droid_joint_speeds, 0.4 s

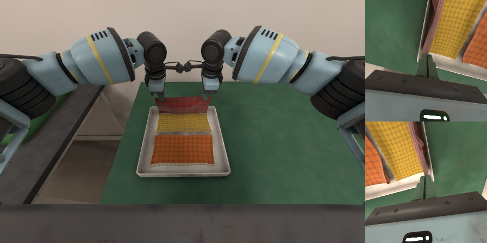R joints 121 20 -91 77 86 -87 -34, 612 -98 130, 13 0 -99, 99 2 13, 2. L joints 121 19 -91 77 86 -86 -32, 608 92 126, 13 0 -99, -99 -1 -13, 2. Torso joints 385. Base. Head 0 52. Camera 197 0 481, 62 0 -79, 0 -100 0

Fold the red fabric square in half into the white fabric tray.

[-0.01, 0.17, -0.10, 0.48, -0.22, 0.18, 0.34, 1.00, 0.01, 0.17, -0.12, 0.48, -0.22, 0.19, 0.35, 0.98, -0.002, 0.000, 0.000, 0.000, 0.00, 0.00]
